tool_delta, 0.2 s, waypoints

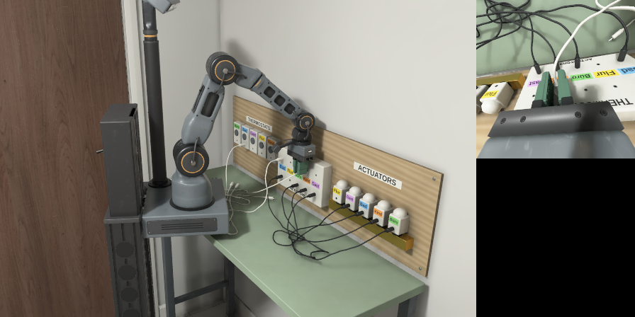R 222 640 1593, 0 100 0, -52 0 86, 12. Base. Camera 837, 0 35 94, 100 0 0

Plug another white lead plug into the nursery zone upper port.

R503500499500499500488
